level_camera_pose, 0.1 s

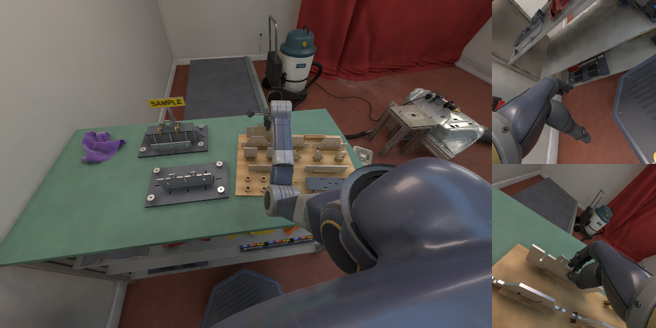R 102 562 648, 0 99 11, 1 -11 99, 0, tips 15 40 124, 24 53 125, 6 53 125, -10 40 60, -21 39 54. L -267 982 -150, 0 100 0, 47 0 -88, 96, tips 15 12 123, 21 -106 124, 4 -106 125, -13 -107 122, -28 -104 102. Base. Head -28 52. Camera 1504, 0 79 61, 100 0 0
R526640412500599511501489599000t500500500i500500500m500500500r500500500l500500500 L433745213500600500547500412096t500500500i500500500m500500500r500500500l500500500 B500500500 E500500

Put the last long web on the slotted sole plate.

R526639412t503523489i497488495m499488494r500501498l501501499 E501500
